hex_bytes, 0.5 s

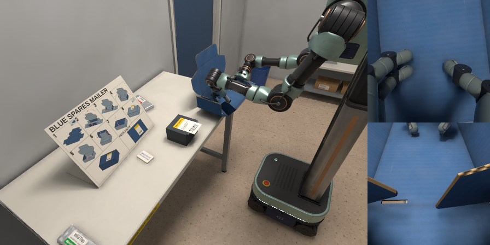R 263 737 1154, -54 48 -69, -80 -5 60, 126, tips 0 -102 126, 12 101 130, -12 95 133. L 179 727 1044, 28 87 41, 71 10 -70, 39, tips 0 28 145, 12 -28 146, -12 -28 147. Base. Camera 750, -4 64 76, 100 6 0

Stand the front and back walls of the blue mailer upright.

8368017EA8197F584500080091D8BC80073088D8007AF82D800800800800800800AE180081080A800800800800800800800800800
